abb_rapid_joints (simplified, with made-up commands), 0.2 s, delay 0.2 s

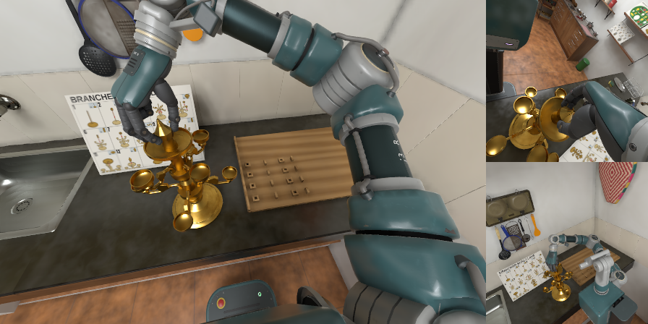R joints 105 18 -75 87 134 -88 -51, 407 100 332, 0 -1 -100, -63 77 -1, 28, tips 15 22 124, 24 64 125, 6 65 125, -10 40 66, -21 39 59. Torso joints 723. Base. Head -10 50. Camera 129 -15 544, 63 -11 -77, -18 -98 0
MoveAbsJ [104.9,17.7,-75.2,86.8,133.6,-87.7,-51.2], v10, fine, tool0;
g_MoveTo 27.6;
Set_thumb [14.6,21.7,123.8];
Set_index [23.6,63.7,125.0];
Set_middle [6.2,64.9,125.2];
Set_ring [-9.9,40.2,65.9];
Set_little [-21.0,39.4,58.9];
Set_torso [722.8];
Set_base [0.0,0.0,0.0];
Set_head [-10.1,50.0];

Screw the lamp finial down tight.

MoveAbsJ [116.7,28.0,-85.8,104.8,118.8,-63.1,-3.2], v400, fine, tool0;
g_MoveTo 10.5;
Set_thumb [17.9,52.1,114.6];
Set_index [21.6,47.7,119.8];
Set_middle [5.1,49.0,117.9];
Set_ring [-9.8,40.2,61.3];
Set_little [-20.3,40.5,55.1];
Set_base [0.2,0.1,0.0];
